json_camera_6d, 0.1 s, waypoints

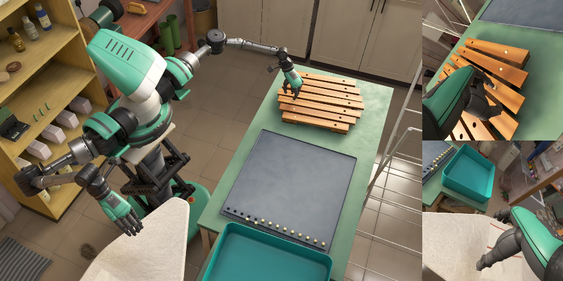R -287 268 1328, 6 63 77, 79 44 -42, 96, tips 15 -12 123, 21 106 124, 4 106 125, -12 107 122, -28 104 102. L 400 -233 1962, -1 58 81, -66 -61 43, 25, tips 14 -19 124, 15 -76 126, 6 -44 74, -10 -40 66, -21 -39 59. Base. Camera 1449, -6 -63 -77
{"right": {"position": [-0.287, 0.268, 1.328], "rotation": [0.605, -0.638, 0.476, 0.794, 0.440, -0.420], "gripper": 0.096, "thumb": [0.015, -0.012, 0.123], "index": [0.021, 0.106, 0.124], "middle": [0.004, 0.106, 0.125], "ring": [-0.012, 0.107, 0.122], "little": [-0.028, 0.104, 0.102]}, "left": {"position": [0.400, -0.233, 1.962], "rotation": [-0.749, 0.535, -0.390, -0.662, -0.610, 0.435], "gripper": 0.025, "thumb": [0.014, -0.019, 0.124], "index": [0.015, -0.076, 0.126], "middle": [0.006, -0.044, 0.074], "ring": [-0.010, -0.040, 0.066], "little": [-0.021, -0.039, 0.059]}, "base": [0.000, 0.000, 0.000]}

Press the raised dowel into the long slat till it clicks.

{"right": {"position": [-0.288, 0.267, 1.328], "rotation": [0.605, -0.638, 0.476, 0.794, 0.440, -0.420], "gripper": 0.096, "thumb": [0.015, -0.012, 0.123], "index": [0.021, 0.106, 0.124], "middle": [0.004, 0.106, 0.125], "ring": [-0.013, 0.107, 0.122], "little": [-0.028, 0.104, 0.102]}, "left": {"position": [0.403, -0.244, 1.942], "rotation": [-0.750, 0.537, -0.387, -0.660, -0.565, 0.494], "gripper": 0.026, "thumb": [0.015, -0.019, 0.124], "index": [0.015, -0.075, 0.126], "middle": [0.007, -0.044, 0.074], "ring": [-0.010, -0.040, 0.066], "little": [-0.021, -0.039, 0.059]}, "base": [0.000, 0.000, 0.000]}
